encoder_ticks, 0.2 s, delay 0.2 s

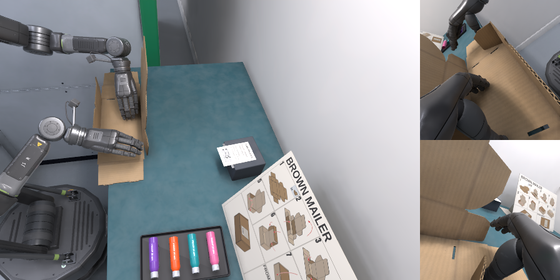R joints 9 7 -47 107 -44 -71 76, 458 -33 906, 52 9 -85, 82 -36 46, 96, tips 14 -14 122, 21 106 124, 4 106 126, -13 107 122, -28 105 102. L joints 34 33 -32 81 78 -81 -68, 457 188 876, 1 -2 -100, -3 100 -2, 96, tips 16 8 122, 21 -106 124, 4 -106 125, -13 -107 121, -28 -103 103. Torso joints 386. Base. Camera 550 -612 1671, 20 58 -79, 97 -21 9
2155,2131,1515,3264,1553,1240,2911,96,14,-14,122,21,106,124,4,106,126,-13,107,122,-28,105,102,2438,2424,1680,2971,2941,1121,1276,96,16,8,122,21,-106,124,4,-106,125,-13,-107,121,-28,-103,103,386,0,0,2048

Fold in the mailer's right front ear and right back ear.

2238,2305,1606,3322,2066,1281,2790,96,16,-10,123,21,105,125,4,106,126,-13,107,122,-28,104,103,2437,2421,1671,2964,2927,1121,1278,96,15,8,122,21,-106,124,4,-102,127,-13,-107,121,-28,-104,102,386,0,0,2048
